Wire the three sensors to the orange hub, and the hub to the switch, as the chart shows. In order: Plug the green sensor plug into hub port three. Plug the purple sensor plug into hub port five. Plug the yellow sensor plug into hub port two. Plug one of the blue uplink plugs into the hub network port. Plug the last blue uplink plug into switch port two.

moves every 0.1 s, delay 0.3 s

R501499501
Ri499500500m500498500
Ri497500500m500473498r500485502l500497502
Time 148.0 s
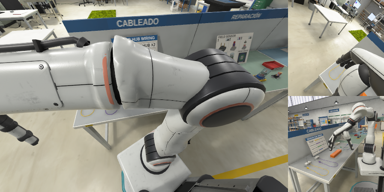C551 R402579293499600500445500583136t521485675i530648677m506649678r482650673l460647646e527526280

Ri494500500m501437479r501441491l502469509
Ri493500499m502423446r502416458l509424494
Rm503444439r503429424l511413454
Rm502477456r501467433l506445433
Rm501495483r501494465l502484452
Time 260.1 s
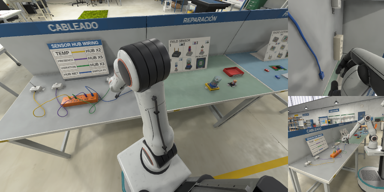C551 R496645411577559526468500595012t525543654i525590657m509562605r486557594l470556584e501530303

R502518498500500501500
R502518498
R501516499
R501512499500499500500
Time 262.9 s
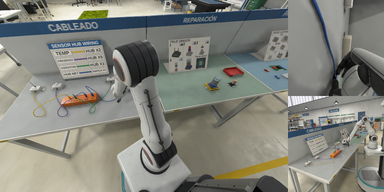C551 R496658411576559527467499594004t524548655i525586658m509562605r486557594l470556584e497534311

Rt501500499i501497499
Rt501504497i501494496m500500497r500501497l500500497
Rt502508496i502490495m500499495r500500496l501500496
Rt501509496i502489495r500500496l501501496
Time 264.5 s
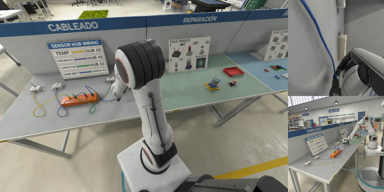C551 R497649410574560531467493594000t524551654i526582657m510562590r486559581l469559573e502530302

R499461507517495513500t501506498i501493497
R497477514517493515500t500507497i501492496
R495492520516492518500t501508497i502491496
R494498523513491520500t501509496i502491495
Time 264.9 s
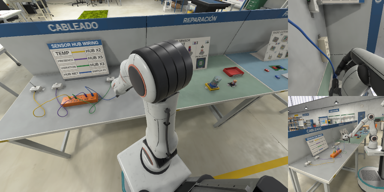C551 R496630412563563546466469589001t525550654i526582657m509564589r486560579l469559572e512526288

R495500523510489522500
R497500520508489523500t501510496i501490495
R499500517505489524500
R500499514502489524500
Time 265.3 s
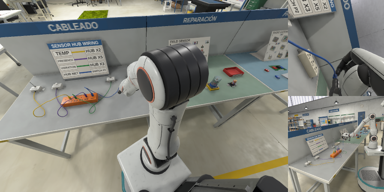C551 R492625422538565566468442575001t524551654i526581657m509564589r486561579l469559572e513526290

R500500513499488525500
R499500514496488524500
R499499517494488523500t502509497i502491495
R498499519492487522500i502490495
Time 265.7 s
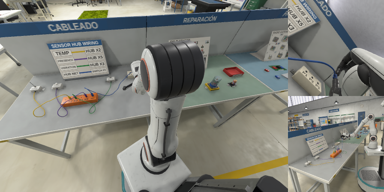C551 R489625429502568573480429567001t524551654i526581657m509564589r486561579l469559572e515527295

R497499522489487521500t502510496
R497499524487487519500t501510496
R497501524485487516500
R497504523482487513500
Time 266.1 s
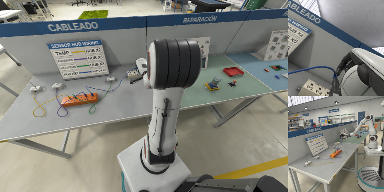C551 R486625437465570562490431572001t524551654i526581657m509564589r486561579l469559572e518529305

R497507521480489509500
R496511520479491506500
R496514518479493503500
R495515517479495499500
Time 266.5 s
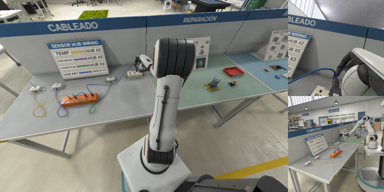C551 R482626445439572534487449585001t524551654i526581657m509564589r486561579l469559572e522535319

R495514517479498495500
R495515513483501494500
R497516508488502494500
R499514503492502496500
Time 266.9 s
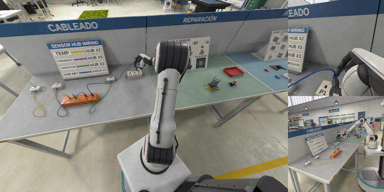C551 R480633451436577502479480596001t524551654i526581657m509564589r486561579l469559572e523544332

R500509500495502497500
R500504499
Rt502509497
Rt501505498i501493497r500501499
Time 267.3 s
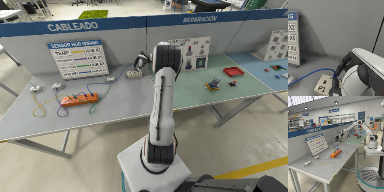C551 R479640454441580488480500598001t524551654i526582657m509564589r486561579l469559572e522548337

Rt501504499i501495498
hold
hold
Ri501495497
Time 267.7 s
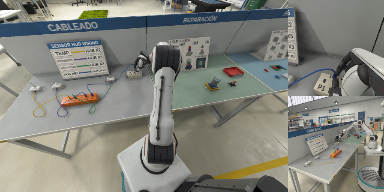C551 R479641454442580488480501598001t524551654i526582657m509564589r486561579l469559572e522548337

hold
hold
hold
R499500499500500501500t501505498i501494497m500500501
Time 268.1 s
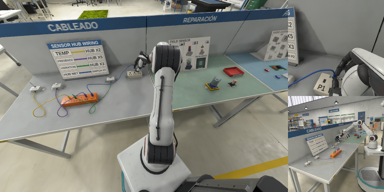C551 R479641454442580488480500598001t524550655i526582657m509564589r486561579l469559572e522548337

R499501498500499503500t501507497i501493496
R499501498500499504500i501492496
R499501498500500504500
R499501498500500503500
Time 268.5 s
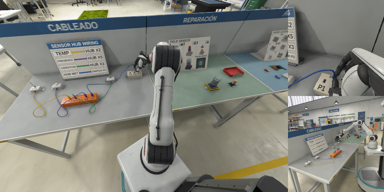C551 R479641454441580488480500598001t524550654i526582657m509564589r486561579l469559572e522548337

R499502498500500503500
R499503499
R499503499
R500502499
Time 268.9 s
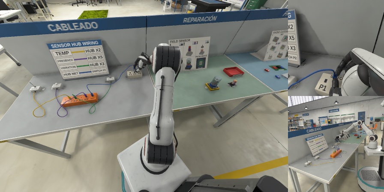C551 R478642454437577487480499598001t524550654i526581657m509564589r486561579l469559572e523549338

R500502499
R500502499
R500501499
R500501498
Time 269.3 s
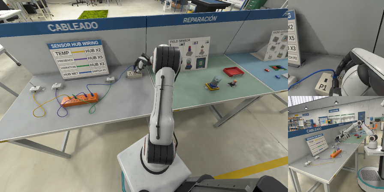C551 R478644454436576487480499598001t524550654i526581657m509564589r486561579l469559572e523550339

R500501498
R500501499
R499500499500499500500t501508497i502492496
Rt501510496i502490495
